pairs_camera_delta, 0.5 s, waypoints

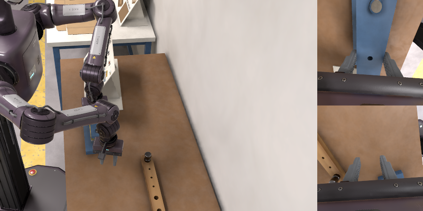R -201 225 1529, -9 71 70, -99 -12 0, 40. L -286 53 1730, -11 63 77, -97 9 -21, 54. Base. Camera 1401, 8 -71 -70

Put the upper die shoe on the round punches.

R: position x=+0 y=+0 z=+0 grip=+6 | L: position x=-1 y=+0 z=+1 rotation rx=-0.1 ry=+0.0 rz=+0.0 grip=+15
